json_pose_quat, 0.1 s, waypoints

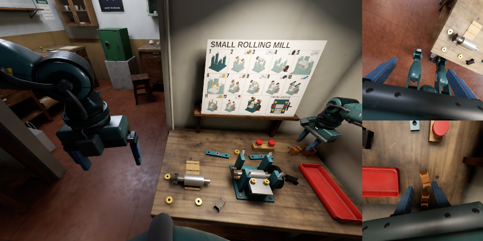R 465 -618 88, 7 1 -100, 99 9 7, 40. L 330 130 270, -1 0 -100, 0 -100 0, 110. Base. Camera 115 -10 550, 78 -9 -61, -12 -99 0
{"right": {"position": [0.465, -0.618, 0.088], "rotation": [0.023, 0.675, 0.737, 0.028], "gripper": 0.040}, "left": {"position": [0.330, 0.130, 0.270], "rotation": [0.002, 1.000, 0.000, -0.003], "gripper": 0.110}, "base": [0.000, 0.000, 0.000]}

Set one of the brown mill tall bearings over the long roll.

{"right": {"position": [0.465, -0.618, 0.085], "rotation": [0.025, 0.676, 0.736, 0.027]}, "left": {"rotation": [0.000, 1.000, 0.000, 0.001]}}
